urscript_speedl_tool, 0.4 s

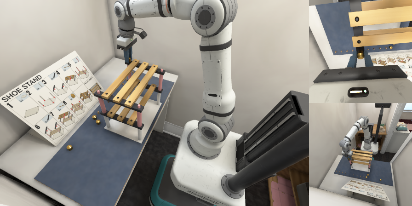R -110 427 693, -1 100 0, -37 0 -93, 21. Base. Camera 1572, 4 74 67, 100 -6 0

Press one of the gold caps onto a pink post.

speedl(in_tool([0.001, 0.001, 0.011, 0.00, 0.00, 0.00]), a=5)
rq_move(255)
set_base([0.000, 0.000, 0.000])
